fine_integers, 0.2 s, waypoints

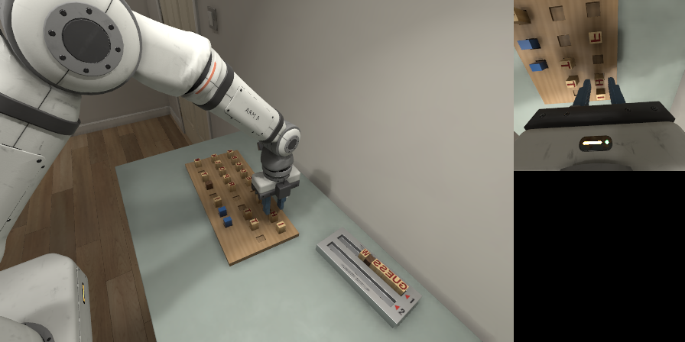R 631 99 903, 0 0 -100, 100 -6 0, 32. Base. Camera 360 -267 1417, 39 65 -65, 87 -50 1
63142,9902,90312,-22891,-21517,-65,3184,0,0,0

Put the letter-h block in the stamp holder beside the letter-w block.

63138,9802,88716,-22884,-21515,-58,2784,-21,1,0
